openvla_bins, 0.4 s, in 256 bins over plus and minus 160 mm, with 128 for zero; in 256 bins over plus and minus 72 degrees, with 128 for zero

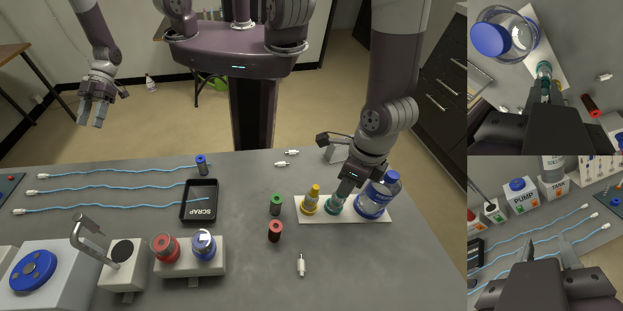R -439 -101 656, -19 98 -11, -96 -16 23, 47. L 278 80 536, 7 67 74, -63 60 -49, 17. Base. Camera 596, -7 -66 -75

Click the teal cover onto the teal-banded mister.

128 128 128 128 128 128 128 127 127 129 128 126 125 0 128 128 128
